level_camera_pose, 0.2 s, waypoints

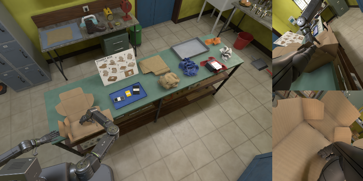R -489 1344 480, -3 100 1, -97 -2 -25, 81, tips 13 -8 103, 18 88 105, 4 89 105, -11 90 102, -23 88 85. L -713 1265 296, 13 98 13, -74 19 -65, 23, tips 47 -87 62, 22 -120 81, 4 -126 90, -14 -119 86, -34 -103 71. Base. Camera 2177, -1 85 53, 100 1 0
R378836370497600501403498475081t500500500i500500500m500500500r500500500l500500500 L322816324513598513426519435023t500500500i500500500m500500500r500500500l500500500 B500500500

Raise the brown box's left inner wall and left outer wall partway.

R378839370500600500403500474070t501502500i500502499m503488503r501499501l499500500 L330811330505600504418507443024t499500500i500499499m500497495r500497497l500501501
